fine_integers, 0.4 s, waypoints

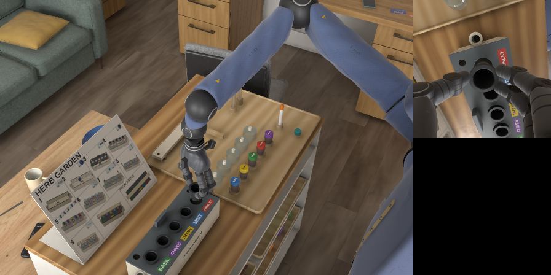R 718 3 165, 0 -1 -100, -95 32 0, 38, tips 0 -30 176, 15 30 178, -15 31 178. Base. Camera 131 930 1407, 37 -63 -68, -86 -51 0
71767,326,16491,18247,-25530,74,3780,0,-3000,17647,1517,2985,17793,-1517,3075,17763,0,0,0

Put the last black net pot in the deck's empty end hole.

71747,397,15809,18253,-25533,80,2285,0,-2101,17421,1517,2265,17650,-1517,2312,17579,3,5,-1
